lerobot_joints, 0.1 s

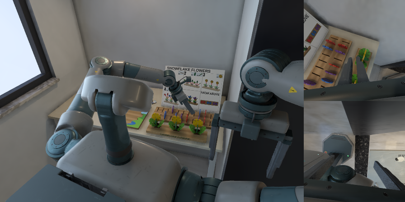R joints 6 122 58 140 -21 95 -109, 185 -277 421, 0 0 -100, 0 -100 0, 128. L joints 107 24 -112 94 -79 44 13, 701 -8 170, 27 -44 -86, -81 -59 5, 12. Torso joints 612. Base. Camera -216 -247 845, 74 40 -54, 44 -89 -5
{"right_j1.pos": 6.0, "right_j2.pos": 122.3, "right_j3.pos": 58.3, "right_j4.pos": 139.9, "right_j5.pos": -20.7, "right_j6.pos": 95.1, "right_j7.pos": -109.4, "right_grip.pos": 100, "left_j1.pos": 107.1, "left_j2.pos": 24.2, "left_j3.pos": -112.1, "left_j4.pos": 93.7, "left_j5.pos": -79.2, "left_j6.pos": 43.9, "left_j7.pos": 13.5, "left_grip.pos": 10, "t1.pos": 611.9, "forward.pos": 0.0, "left.pos": 0.0, "turn_left.pos": 0.0}

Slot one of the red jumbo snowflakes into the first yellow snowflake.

{"right_j1.pos": 6.0, "right_j2.pos": 122.3, "right_j3.pos": 58.3, "right_j4.pos": 139.9, "right_j5.pos": -20.7, "right_j6.pos": 95.1, "right_j7.pos": -109.4, "right_grip.pos": 100, "left_j1.pos": 109.3, "left_j2.pos": 21.9, "left_j3.pos": -115.9, "left_j4.pos": 92.5, "left_j5.pos": -83.0, "left_j6.pos": 44.6, "left_j7.pos": 28.5, "left_grip.pos": 10, "t1.pos": 611.9, "forward.pos": 0.0, "left.pos": 0.0, "turn_left.pos": 0.0}
